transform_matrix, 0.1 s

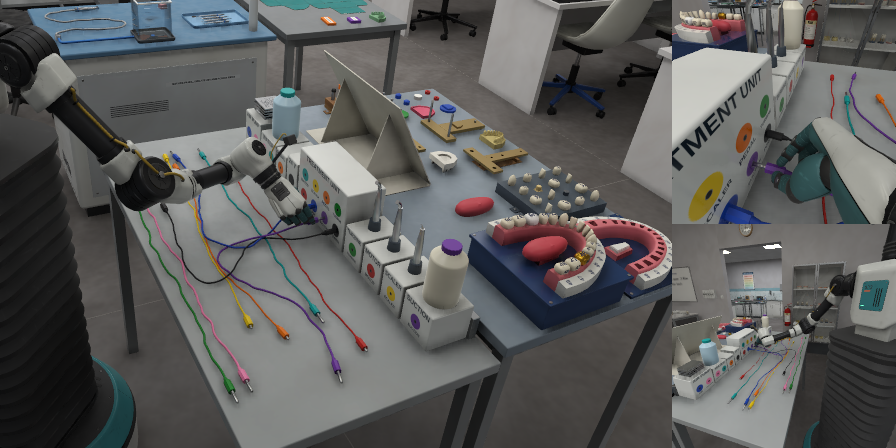R 343 -683 54, 39 -41 -82, -72 -69 0, 0, tips 15 35 124, 16 56 125, 7 45 63, -10 44 56, -22 42 51. Base. Camera -1025 -1059 1022, 80 18 -57, 28 -96 9
matrix: 0.566 -0.723 0.395 0.343 -0.593 -0.690 -0.415 -0.683 0.573 0.001 -0.820 0.054; gripper: 0.000; thumb: 0.015 0.035 0.124; index: 0.016 0.056 0.125; middle: 0.007 0.045 0.063; ring: -0.010 0.044 0.056; little: -0.022 0.042 0.051
base: 0.000 0.000 0.000

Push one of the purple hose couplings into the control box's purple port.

matrix: 0.561 -0.729 0.391 0.349 -0.598 -0.684 -0.418 -0.687 0.572 0.000 -0.820 0.054; thumb: 0.017 0.052 0.118; index: 0.019 0.040 0.118; ring: -0.011 0.043 0.056; little: -0.022 0.042 0.050
